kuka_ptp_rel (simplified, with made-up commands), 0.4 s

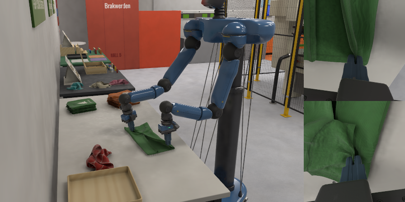R joints -12 37 52 -2 -103 -98, 582 -119 36, -23 -8 -97, 91 33 -24, 3. L joints -5 8 99 0 -112 -85, 465 179 44, -8 0 -100, -100 0 8, 3. Torso joints 697. Base. Camera 1165 1528 800, -38 -87 -31, -91 40 0

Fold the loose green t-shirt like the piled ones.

R: PTP_REL {A1 -0.01, A2 -0.02, A3 0.06, A4 0.00, A5 -0.03, A6 0.00}
R: GRIP(0.0)
L: PTP_REL {A1 0.83, A2 6.09, A3 -11.32, A4 0.77, A5 -1.14, A6 -0.73}
L: GRIP(0.0)
